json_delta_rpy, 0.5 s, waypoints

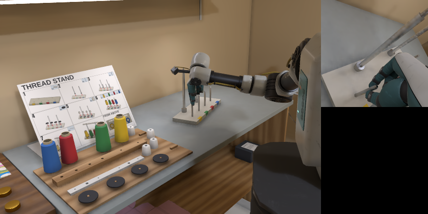R 423 -621 92, 0 0 -100, 34 -94 0, 0, tips 15 36 125, 16 55 126, 7 44 68, -10 41 60, -22 40 54. Base. Camera 192 614 523, 28 -90 -34, -96 -28 -5

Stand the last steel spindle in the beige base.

{"arm": {"position": {"x": 0.6, "y": 0.9, "z": -4.2}, "thumb": {"thumb_x": 0.7, "thumb_y": 4.9, "thumb_z": -1.3}, "index": {"index_x": 0.4, "index_y": -5.6, "index_z": -1.4}, "middle": {"middle_x": 0.0, "middle_y": 0.1, "middle_z": -0.6}, "ring": {"ring_x": -0.1, "ring_y": 0.1, "ring_z": -0.6}, "little": {"little_x": 0.3, "little_y": 0.0, "little_z": 0.1}}, "base": {"forward": 0.1, "left": 0.1, "turn_left": 0.0}}
